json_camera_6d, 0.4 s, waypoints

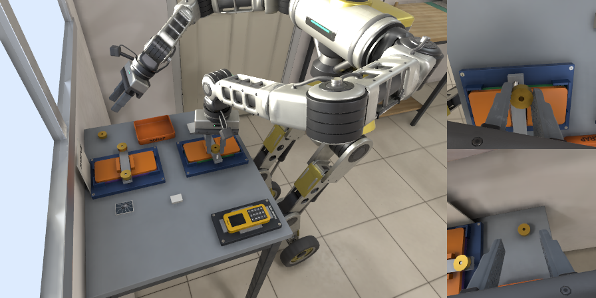R -327 -140 842, -69 65 30, -37 -68 63, 45. L -23 -2 786, -6 69 72, -100 -1 -7, 25. Base. Camera 650, 6 -69 -72
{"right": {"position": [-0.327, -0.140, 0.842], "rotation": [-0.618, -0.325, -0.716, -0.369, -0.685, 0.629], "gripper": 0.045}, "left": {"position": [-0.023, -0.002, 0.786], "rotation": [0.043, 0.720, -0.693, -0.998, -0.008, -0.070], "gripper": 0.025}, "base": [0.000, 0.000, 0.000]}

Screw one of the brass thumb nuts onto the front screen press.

{"right": {"position": [-0.326, -0.140, 0.842], "rotation": [-0.618, -0.325, -0.716, -0.369, -0.685, 0.629], "gripper": 0.045}, "left": {"position": [-0.016, 0.005, 0.800], "rotation": [0.156, 0.716, -0.680, -0.986, 0.074, -0.148], "gripper": 0.015}, "base": [0.000, 0.000, 0.000]}
